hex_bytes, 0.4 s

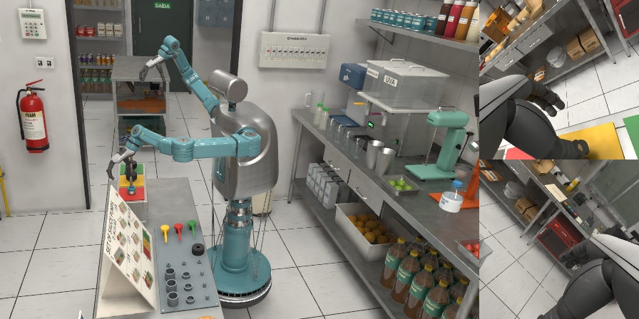R -431 553 2130, 0 100 0, -94 0 -34, 96, tips 15 -12 123, 21 106 124, 4 106 125. L -496 892 1655, 0 100 1, 80 -1 60, 57, tips 25 -15 124, 24 -87 126, 6 -87 125. Base. Camera 1039, 3 42 91, 100 -8 0

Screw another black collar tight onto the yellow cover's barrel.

80080080080080080000080080080080080080080080080073591280281280577C3437DA8607F3800800800800800800800800800
